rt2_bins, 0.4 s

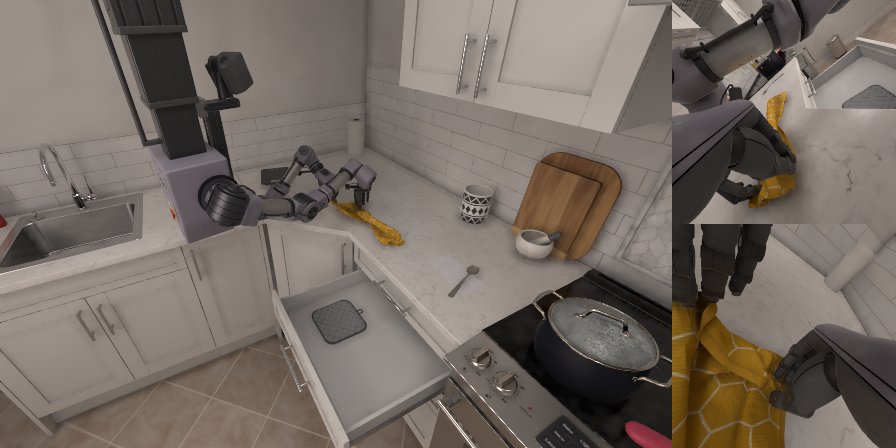R 687 -10 306, 0 0 -100, 49 87 0, 16, tips 15 30 125, 22 61 126, 5 63 125, -12 64 121, -32 65 109. L 562 42 362, 13 -22 -97, -7 97 -23, 0, tips 14 -39 126, 20 -46 124, 5 -50 127, -11 -47 122, -28 -48 109. Base. Camera -161 -1057 1052, 48 70 -53, 82 -58 -3

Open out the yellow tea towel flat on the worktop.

0 128 128 127 128 128 128 254 128 133 128 127 122 129 128 122 129 128 123 128 129 123 128 128 128 128 128 128 128 255 128 128 128 128 128 128 128 128 128 128 128 128 128 128 128 128 128 128
